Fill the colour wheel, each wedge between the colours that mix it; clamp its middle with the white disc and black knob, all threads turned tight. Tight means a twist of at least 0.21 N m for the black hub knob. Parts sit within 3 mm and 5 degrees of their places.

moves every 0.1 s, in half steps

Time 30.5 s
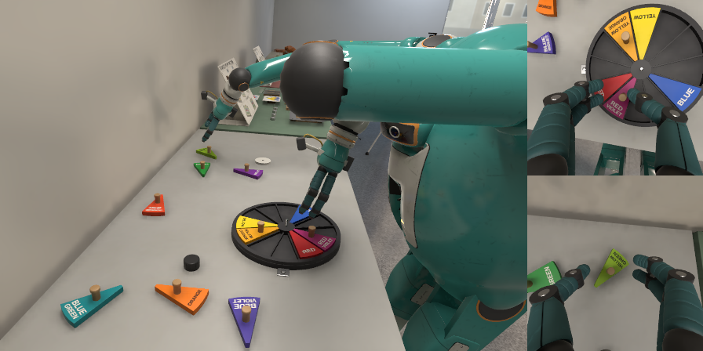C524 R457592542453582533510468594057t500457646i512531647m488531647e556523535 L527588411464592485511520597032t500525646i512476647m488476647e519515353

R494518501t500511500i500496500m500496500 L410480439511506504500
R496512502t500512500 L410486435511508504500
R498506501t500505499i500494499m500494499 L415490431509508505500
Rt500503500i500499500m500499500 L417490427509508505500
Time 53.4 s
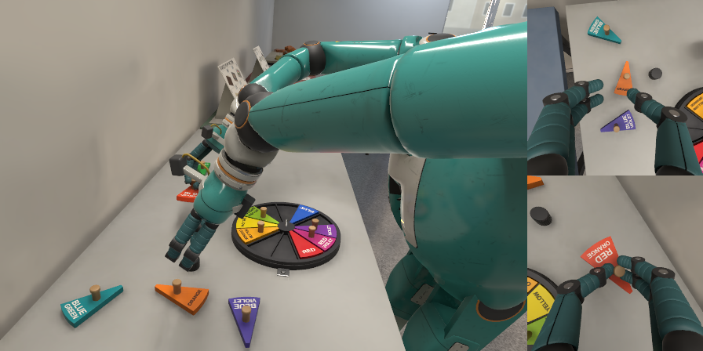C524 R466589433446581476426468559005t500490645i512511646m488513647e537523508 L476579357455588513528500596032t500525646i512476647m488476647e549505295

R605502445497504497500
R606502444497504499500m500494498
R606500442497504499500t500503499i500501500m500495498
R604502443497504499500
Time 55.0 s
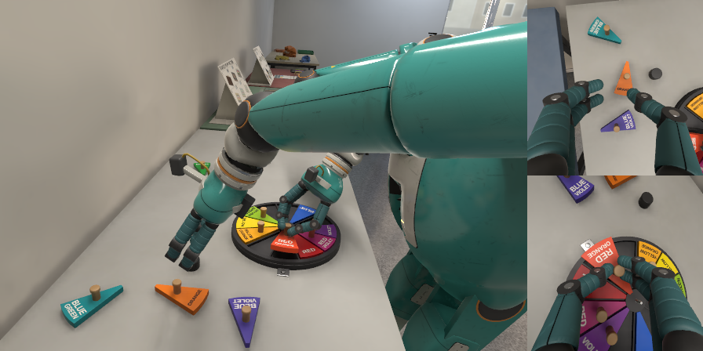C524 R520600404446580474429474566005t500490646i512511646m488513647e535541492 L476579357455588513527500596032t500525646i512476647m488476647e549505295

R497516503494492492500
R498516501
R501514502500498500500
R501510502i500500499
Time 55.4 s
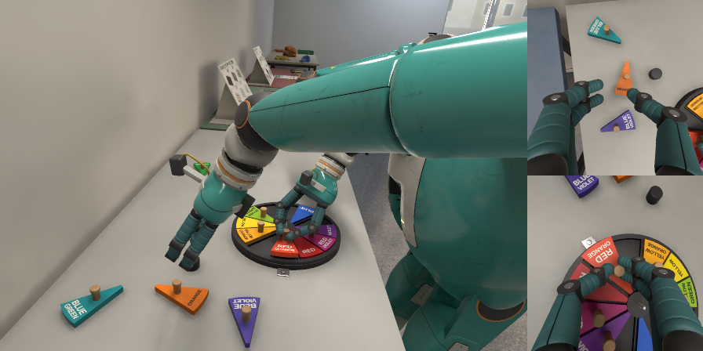C524 R520603404450581470426478564005t500490646i512511646m488513647e536542495 L476579358455588513527500596032t500525646i512476647m488476647e549505295

R500506504502500499500t500502499m500496499
R500506504504502500500
R500508500511500500500t500503499
R500510496514500498500
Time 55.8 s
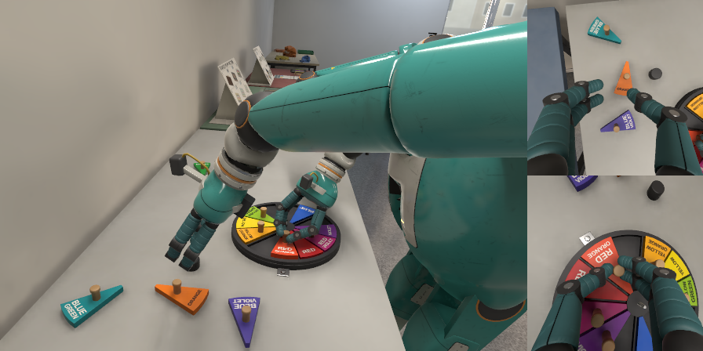C524 R520604405450582472426476563006t500489646i512512646m488513647e536542493 L476579358455588513527500596032t500525646i512476647m488476647e549505295

R500506496511500500500
Ri500499500
Rt500503498m500495498
Rm500494498
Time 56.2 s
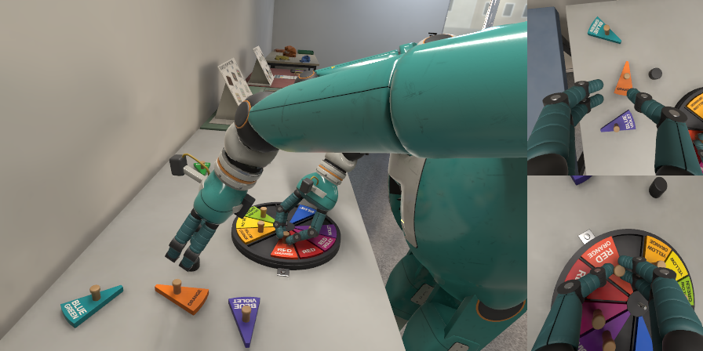C524 R520605405450584477426472561005t500490646i512512646m488513647e535541490 L476579357455588513527500596032t500525646i512476647m488476647e549505295

Rt500503499m500496499 L496500500
Rt500501500i500499500m500499500 L476504504495494502500
Rt500499500i500501500m500501500 L449512509488488503500e454508540
Rt500498500i500503500m500502500 L420520516483480505500e434514564
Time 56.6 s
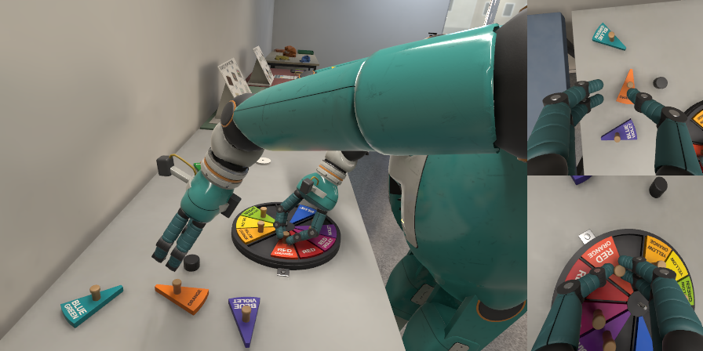C524 R520605404450584477426472561006t500490645i512512646m488514647e535541490 L469581358453588505521506598032t500525646i512476647m488476647e544506299

Rt500496501i500504500m500503500 L399522519479476507500
Rt500494501i500505500m500504500 L390522518476474506500
Rt500483500i500512500m500511499 L388526519476472506500
Rt500481500i500509500m500508499 L399530519478474505500
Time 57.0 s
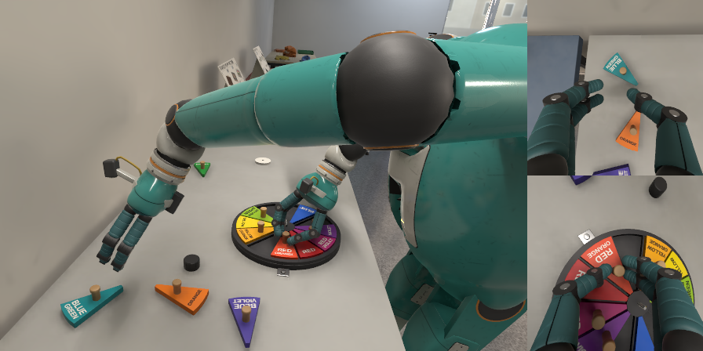C524 R520605405450584477426472561018t500485644i512520646m488521647e535541490 L446586362451585482501522598032t500525646i512476647m488476647e527513320

Rt500480500i500506500 L413534517480478504500
R502488499t500483501 L441540511482482504500
R502470499t500485502 L473546503487488501500
R498438505499504498500t500495501 L491532500493494503500
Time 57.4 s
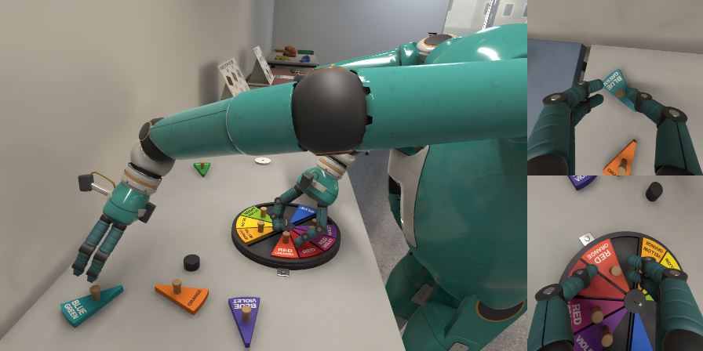C524 R520600405451584477426473561041t500466645i512524646m488524646e534539490 L435595364454582467490532594032t500525646i512476647m488476647e520522341

R496414515498508496500t500505501 L497512499
R484424544498516496500t500509500
R472452580495522493500 L502504499500500500500
R465474603492526492500t500504500
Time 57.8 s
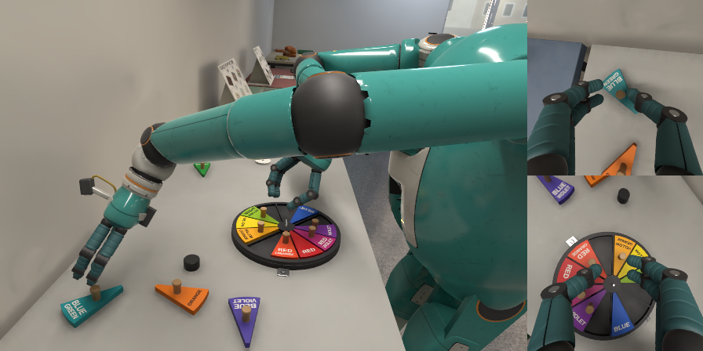C524 R516586417451585481434478572033t500474645i512524646m488524646e535530500 L435596363453582466489533594032t500525646i512476647m488476647e520523342

R463486610493526494500e537474598 L501500502
R463490608495526493500
R463490608495526493500
R463490608493526494500
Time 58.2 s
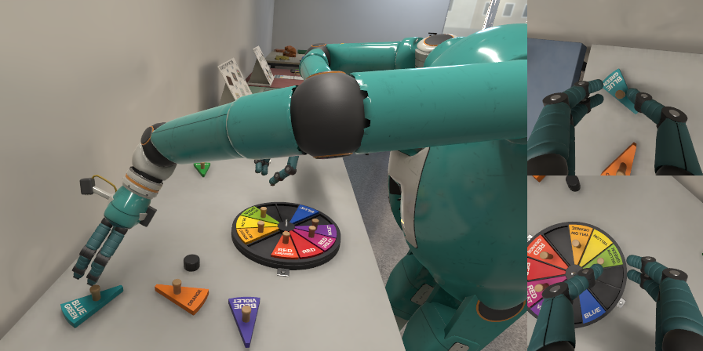C524 R509584438452587486446484583032t500474645i512524646m488524646e544525521 L435596364453581466489533594032t500525646i512476647m488476647e520523342

R463490610493526494500
R462490611493528494500
R463490608491526495500
R463490608492526497500
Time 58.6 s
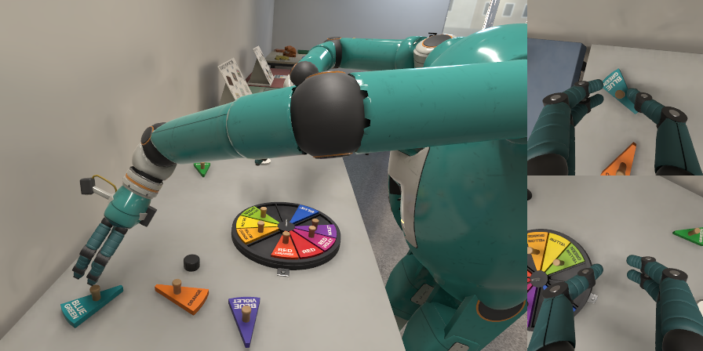C524 R500582462453588490463491593032t500475645i512524646m488524646e558520536 L435596364453582466489533594032t500525646i512476647m488476647e520523342

R463490610492526497500e557472545
R463490608492526497500e551472536
R464490606492526497500
R469492593493522499500
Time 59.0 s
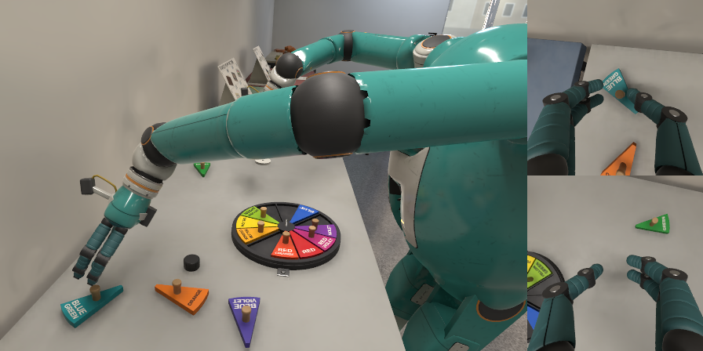C524 R492580489454589494484498599032t500475645i512524646m488524646e569515545 L435596364453581466489533594032t500525646i512476647m488476647e520523342

R474494575496516500500
R485496546497510499500
R495498518
hold
